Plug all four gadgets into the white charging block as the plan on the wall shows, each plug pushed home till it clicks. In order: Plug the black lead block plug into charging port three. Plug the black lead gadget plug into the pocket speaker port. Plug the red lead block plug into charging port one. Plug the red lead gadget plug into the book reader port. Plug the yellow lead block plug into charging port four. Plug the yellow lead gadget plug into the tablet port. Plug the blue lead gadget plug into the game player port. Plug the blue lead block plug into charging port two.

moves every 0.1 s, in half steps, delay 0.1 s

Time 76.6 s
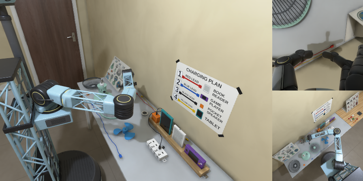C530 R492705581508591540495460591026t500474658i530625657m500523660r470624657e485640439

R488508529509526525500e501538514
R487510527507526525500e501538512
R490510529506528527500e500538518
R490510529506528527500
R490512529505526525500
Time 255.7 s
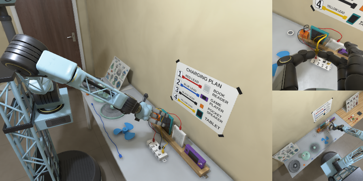C530 R531664454559564548570488430006t500481658i530594677m500510661r470594677e406553381

R536508552518534488500e531608424
R531510549516532486500e540604440
R528512545514528487500e548602455
R522512536510522488500e544590466
R516510527508516490500e536572476
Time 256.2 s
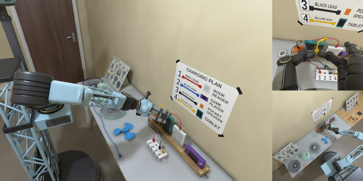C530 R540666466577551537546494411006t500481658i530594677m500510661r470594677e416577368

R507508515e519542486
R502504508t500508495m500488493
Rt500505497i500499500m500493496
hold
Ri500501500
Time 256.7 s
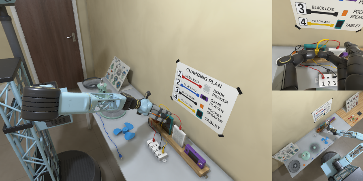C530 R542667469581548534541495409006t500481658i530593677m500510662r470594677e419582367

hold
hold
R523504501
R546508503
R558512502500498500500
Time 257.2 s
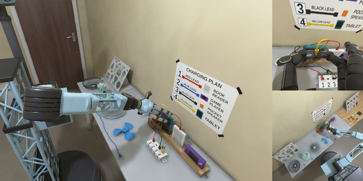C530 R547668469581548534541495409006t500481658i530595677m500510662r470594677e422583368

R556512504
R555510507500498498500i500500499m500491495
R550512514t500506496m500490494r500501499
R541512518t500507496m500488494
R532510524t500508495m500487492
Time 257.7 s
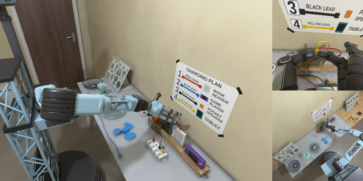C530 R560671472581547536543495410006t500481658i530594676m500510662r470594676e433587373

R522510528t500507496m500488493
R512510528t500505497i500499501m500493496r500499501
R499510525e518516506
R490508521e508512500
R490504512e504508499
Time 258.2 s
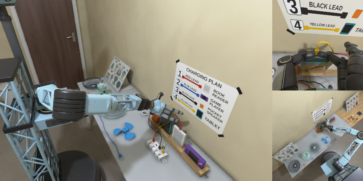C530 R563674479581547536543495410006t500481657i530594677m500510662r470594677e439590376

Re502504500
hold
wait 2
R496504499
R493508497
R491510498
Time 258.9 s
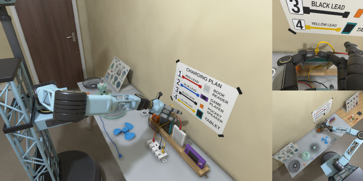C530 R562675479581547536543495410006t500481657i530594677m500510662r470594677e438592376

R491510498
R491510498502502500500
R491510498
R496510499
hold
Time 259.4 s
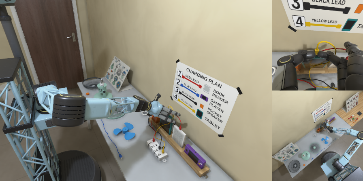C530 R559677479581547535542495409006t500481657i530594677m500510662r470594677e438595374

R502504502
R502504502
R502506502
R500506500
R500506500
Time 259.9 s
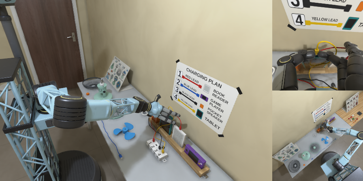C530 R560679479581547535542495409006t500481657i530594677m500510662r470594677e439597374

R500504500
R500504500i500501499m500491495r500501499
Rt500505497m500490494
R500504500t500506497m500488493
Rt500507497m500487492
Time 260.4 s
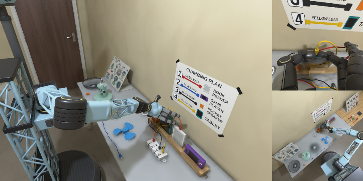C530 R560679479581546535542495409006t500482657i530594676m500511662r470594676e439597373

Rt500508496m500485490
Rm500484490
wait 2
R500502502
hold
R500500502498506500500
R498500502500512500500
R498500502500514500500
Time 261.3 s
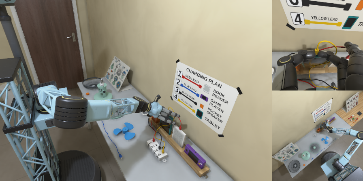C530 R560679479583547532538495408006t500482657i530595676m500511662r470595676e440597374

R498502500500512500500t500507497m500486491
R498504502500508500500t500506497i500499501m500487492r500499500
Rt500505498m500488493
R500506500t500506497m500487491
Rt500507497m500485491r500501500
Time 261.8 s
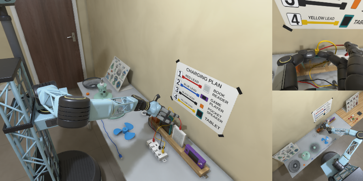C530 R560679479584546527533495406006t500482657i530594677m500511662r470594676e441597375

R500508502t500508496i500501500m500484489
Rm500483489
R500506500
R500506500
hold
hold
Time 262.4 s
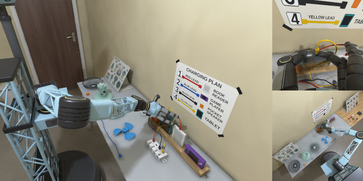C530 R560680479584546527532495406006t500482657i530595677m500511662r470595676e442598375

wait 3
R500504500
R500500500
R500500500498498500500
R502498500500496500500t500507497m500485490
R502498498500494500500t500504499i500499500m500489493r500499501
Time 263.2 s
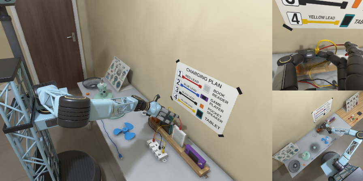C530 R560680479584547528534495406005t500482657i530595677m500510662r470595676e441597375

R502500498500494500500t500503499m500491494
Rt500504498r500499500
R500502500
R500504500
Rt500506497m500491495r500501500
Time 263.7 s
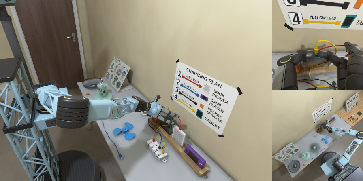C530 R560680479583547530536495407006t500481658i530594677m500509661r470593676e440597375

R500504500t500507496m500490493e499510496
Rt500508496m500487493
R500506500t500509496m500486492
R500506500t500510495m500485491
Rm500484490
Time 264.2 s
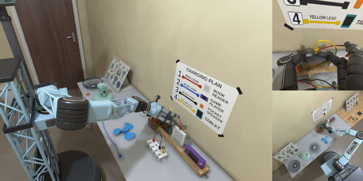C530 R560680479583547530536495407006t500481659i530594677m500509661r470594677e440599374

R500506500t500511494
hold
hold
hold
hold
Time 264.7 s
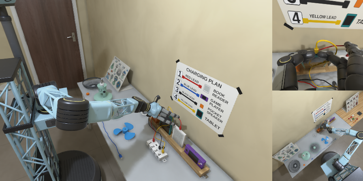C530 R560681479583547530536495407005t500481659i530594677m500509661r470594677e440599374

hold
R500500500
R500498500500498500500
R500498498500490500500t500509495m500486492
R500498498500482500500t500507497m500490495r500499500
R500500498500486500500t500506497
Rt500507496m500489494
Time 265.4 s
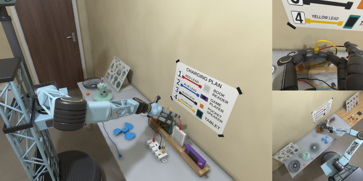C530 R560680478580547537544495411005t500481659i530594677m500509661r470593677e438598373

Rt500506497m500490495
Rt500507496m500489494r500501500
Rt500506497m500491495
Rt500507496m500489494
Rt500508496m500488493
Rt500509495m500487492
Rt500510495m500485491
R500502500t500511494m500483490
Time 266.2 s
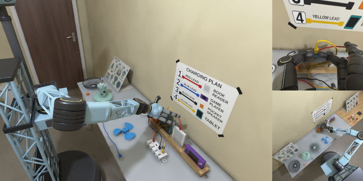C530 R560680478580547538545495411005t500481659i530594677m500509661r470594677e438598373

hold
R500504500
hold
R500506500
hold
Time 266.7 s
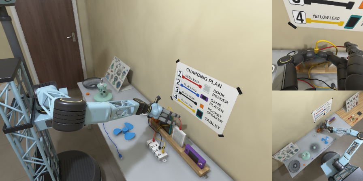C530 R560681478580546538545495411005t500481659i530594677m500509661r470594677e438598372

R500506500
hold
R500508500
hold
hold
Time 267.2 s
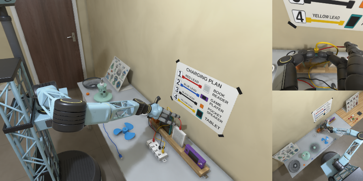C530 R559681478580547538545495411005t500481659i530594677m500509661r470594677e438599372

R502502502
hold
hold
R500502500
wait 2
R502502502
R504502501500498502500
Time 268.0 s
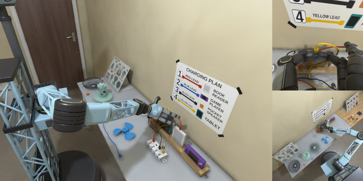C530 R560681478580547538545495411005t500481659i530594677m500509661r470594677e438599372

R504502501502498502500
hold
R504504501502498502500
R504504501502498502500
R504504501502498502500
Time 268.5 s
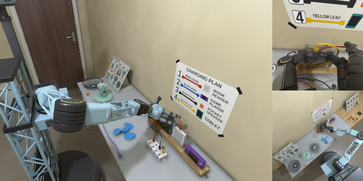C530 R560681479579547540546498411005t500481659i530594677m500509661r470594677e438599372

hold
hold
hold
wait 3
R502504502499500504500
R504502501496500509500
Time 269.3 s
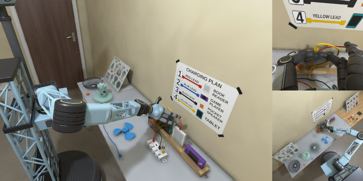C530 R561682479578548541547499412005t500481659i530594677m500509661r470594677e438598373

R505502503494500511500
R505502503492500512500
R503502503493500514500
R503502503491500514500
R503504503491500514500
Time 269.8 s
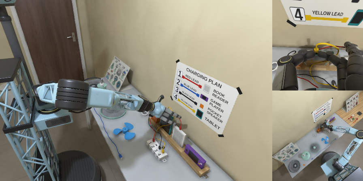C530 R561681479572558538547499412005t500481659i530594677m500509661r470594677e441579386

R505502503493500514500
R505502503492500512500
R505502503494500509500
R503502503495500507500
hold
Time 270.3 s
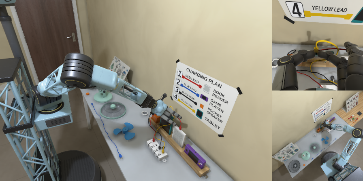C530 R562682479566566535547499412005t500481659i530594677m500509661r470594677e443564401

hold
hold
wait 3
Rt500506497m500491495
Rt500501500m500499500
Rt500499500m500501500
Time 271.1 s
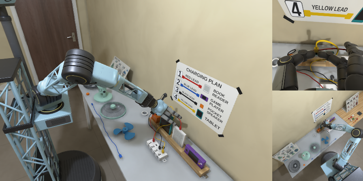C530 R562682479566567534547499412005t500481659i530594677m500509661r470594677e444563403

hold
Rt500498500m500502500
Rt500498500m500502500
R500500500t500495500i500502499m500505500r500502499
Rt500494499i500516492m500510499r500516491
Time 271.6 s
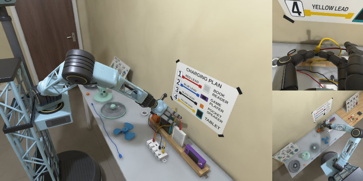C530 R562682479566567534547499412011t500478659i530594676m500512661r470595676e444563403

Rt500496499i500520489m500508499r500522487
Rt500499499i500522486r500522486
Rt500502500r500514490
Rt500503500i500510492r500508493
Rr500505496
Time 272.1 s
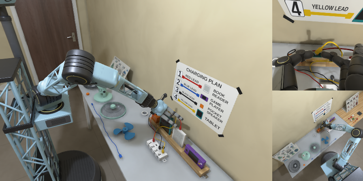C530 R562682479566567534547499412021t500476658i530621661m500520661r470621660e444563402

Ri500504497
R498500502
R499500504
R501498506
R503496505
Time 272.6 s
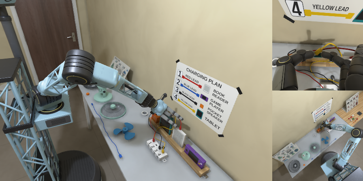C530 R562682480566567534547499412019t500478658i530623658m500520661r470624657e444563403

R505494503
R505494503
R505496503
R502498502
hold
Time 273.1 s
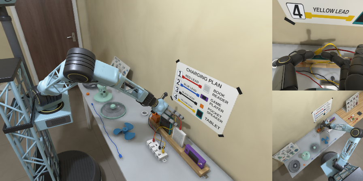C530 R563681481566567534547499412019t500478658i530623658m500520661r470624657e444562405

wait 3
Rm500499499
Rt500502499i500500499m500496498r500499501
Rt500501500i500501499m500498500r500500499
Rm500499500
Rt500502499i500501499m500497499r500498502
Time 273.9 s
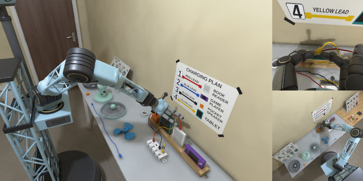C530 R563681481566567534547499412017t500478658i530621660m500518660r470621660e444562405

Ri500498501r500498501
Ri500497502r500498501
Rt500502500i500499501r500498502
Ri500502499r500493505
hold
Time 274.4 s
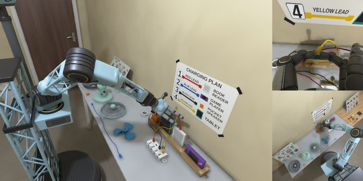C530 R563681481566567534547499412012t500480657i530616665m500516659r470617664e444562405

Ri500501499r500496503
Rm500499500r500499501
Rr500501499
Rt500501500i500499500m500498500
Ri500498501r500499500
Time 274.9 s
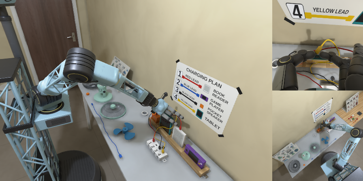C530 R563681481566567534547499412011t500481658i530616664m500515659r470613666e444562405

Rt500502500i500496502
Rt500502499i500496503r500498501
Rm500498499r500499501
Ri500498502
Rt500501500i500499501m500499500
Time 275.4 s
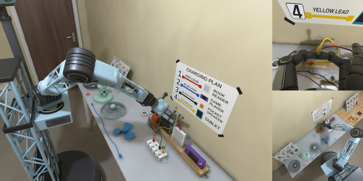C530 R563681481566567534547499412009t500482657i530612667m500514659r470611667e444562405

Ri500501499r500502499
Ri500503498r500503498
Ri500505497r500504497
R500500500502500498500i500505496r500505497
R498500498505500493500i500504497r500505497
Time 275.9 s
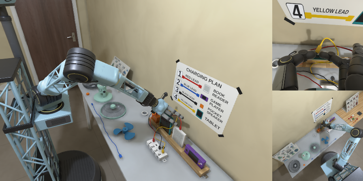C530 R563681481566567534547499412009t500482658i530617664m500515659r470616664e444563403

R496502499506500489500i500505496r500503497
R497500497509500486500r500504496
R496498499509500484500i500505495r500503498
R497496497508500482500e483608410
R498498498510500481500
